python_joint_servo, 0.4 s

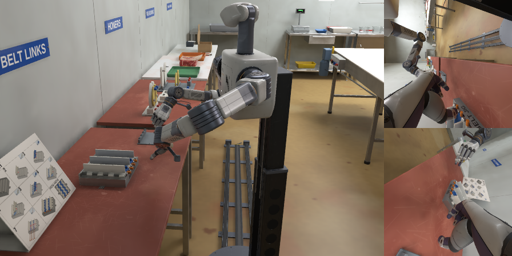R joints -21 42 12 129 58 -62 -61, 413 -305 126, 44 -19 -88, 39 92 0, 30, tips 15 16 124, 15 78 125, 6 44 74, -10 40 66, -21 39 60. L joints 85 42 -119 108 -38 21 43, 453 28 131, 47 -49 -73, 72 70 0, 30, tips 15 -16 125, 15 -78 125, 6 -43 75, -10 -40 66, -22 -39 59. Torso joints 877. Base. Camera 610 1558 848, -19 -91 -36, -98 20 0
right.servo_j([-0.369, 0.727, 0.201, 2.248, 1.015, -1.076, -1.057])
right.gripper.move(0.030)
right.move_thumb(0.015, 0.016, 0.124)
right.move_index(0.015, 0.078, 0.125)
right.move_middle(0.006, 0.044, 0.074)
right.move_ring(-0.010, 0.040, 0.066)
right.move_little(-0.021, 0.039, 0.060)
left.servo_j([1.484, 0.741, -2.078, 1.878, -0.664, 0.366, 0.754])
left.gripper.move(0.030)
left.move_thumb(0.015, -0.016, 0.125)
left.move_index(0.015, -0.078, 0.125)
left.move_middle(0.006, -0.043, 0.075)
left.move_ring(-0.010, -0.040, 0.066)
left.move_little(-0.022, -0.039, 0.059)
torso.move(0.877)
base.move(0.000, 0.000, 0.000)

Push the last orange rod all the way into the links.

finish()
